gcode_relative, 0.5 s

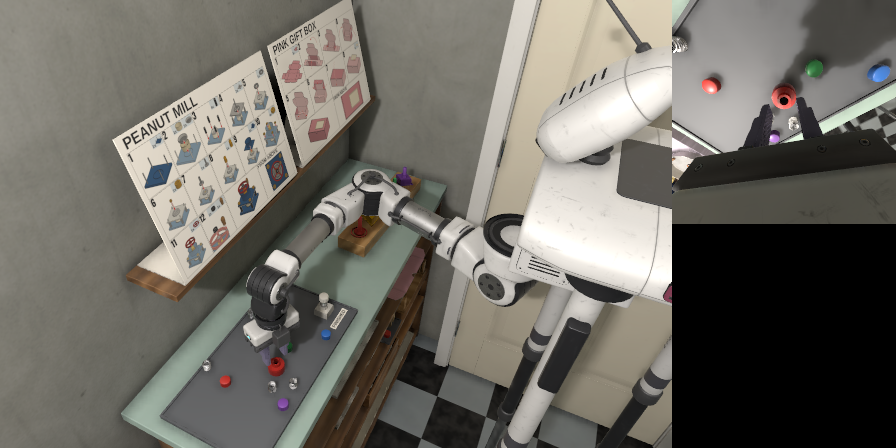R 651 257 67, 0 0 -100, -41 -91 0, 35. Base. Camera 233 817 1015, 34 -69 -64, -90 -44 1

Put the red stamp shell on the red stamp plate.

G91 G1 X0.1 Y0.0 Z-21.3
